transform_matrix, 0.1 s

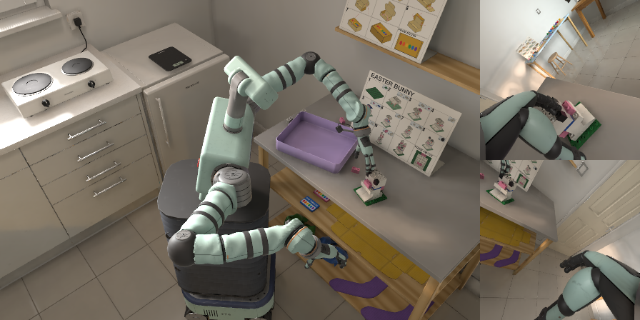R 378 -420 212, 0 0 -100, 99 17 0, 81, tips 13 -10 103, 18 89 104, 3 90 105. L 560 101 124, 0 0 -100, -44 90 -1, 72, tips 13 3 104, 18 -81 105, 4 -82 104. Base. Camera 245 -1100 1298, -10 71 -70, 99 9 -5
right matrix: -0.171 0.985 -0.001 0.378 0.985 0.171 0.001 -0.420 0.001 -0.001 -1.000 0.212; gripper: 0.081; thumb: 0.013 -0.010 0.103; index: 0.018 0.089 0.104; middle: 0.003 0.090 0.105
left matrix: -0.897 -0.442 0.005 0.560 -0.442 0.897 -0.004 0.101 -0.003 -0.006 -1.000 0.124; gripper: 0.072; thumb: 0.013 0.003 0.104; index: 0.018 -0.081 0.105; middle: 0.004 -0.082 0.104
base: 0.000 0.000 0.000

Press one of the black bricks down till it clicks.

right matrix: -0.172 0.985 -0.002 0.378 0.985 0.172 0.001 -0.420 0.001 -0.001 -1.000 0.212
left matrix: -0.898 -0.441 0.001 0.559 -0.441 0.898 0.000 0.102 -0.001 0.000 -1.000 0.120; index: 0.018 -0.082 0.106; middle: 0.004 -0.081 0.105
